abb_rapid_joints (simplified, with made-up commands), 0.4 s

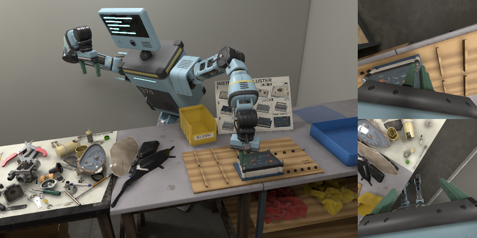R joints 149 40 -71 108 -57 115 -100, 393 -179 376, 0 0 -100, 0 -100 0, 110. L joints 10 125 -32 77 -34 55 -22, 368 706 97, -1 0 -100, 26 -97 0, 13. Torso joints 327. Base. Camera 1243 1065 792, -70 -55 -46, -59 81 -7
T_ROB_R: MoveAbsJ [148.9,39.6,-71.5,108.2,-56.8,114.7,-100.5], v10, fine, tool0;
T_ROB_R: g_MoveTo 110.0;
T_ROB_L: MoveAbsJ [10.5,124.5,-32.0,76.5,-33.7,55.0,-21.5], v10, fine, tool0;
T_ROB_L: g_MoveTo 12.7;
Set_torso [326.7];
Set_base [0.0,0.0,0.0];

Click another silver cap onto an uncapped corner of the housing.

T_ROB_L: MoveAbsJ [9.9,124.3,-31.7,76.2,-33.7,55.0,-21.4], v10, fine, tool0;
T_ROB_L: g_MoveTo 0.0;
Set_base [0.0,0.1,0.0];
